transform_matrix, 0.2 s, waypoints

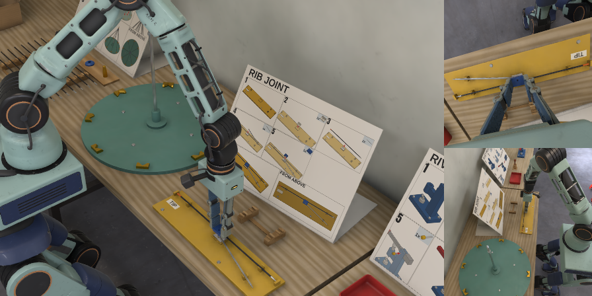R 326 -321 54, 0 1 -100, -1 100 1, 29. Base. Camera -413 -1257 1217, 49 62 -62, 78 -62 0
matrix: -1.000 -0.007 -0.002 0.326 -0.007 1.000 0.010 -0.321 0.002 0.011 -1.000 0.054; gripper: 0.029
base: 0.000 0.000 0.000

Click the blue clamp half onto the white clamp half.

matrix: -1.000 -0.001 0.001 0.325 -0.001 1.000 0.009 -0.321 -0.001 0.009 -1.000 0.054; gripper: 0.000
